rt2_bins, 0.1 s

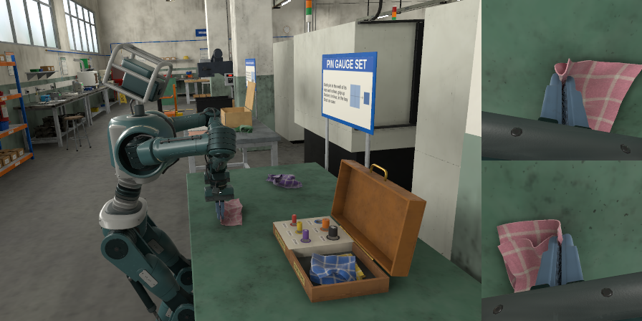R 311 -121 40, 0 1 -100, -100 -3 0, 3. L 320 94 40, 1 1 -100, 100 1 1, 3. Base. Camera 225 -1511 634, 12 96 -26, 99 -14 -5

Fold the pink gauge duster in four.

0 129 128 137 128 128 128 255 129 128 137 128 129 128 254 128 128 128
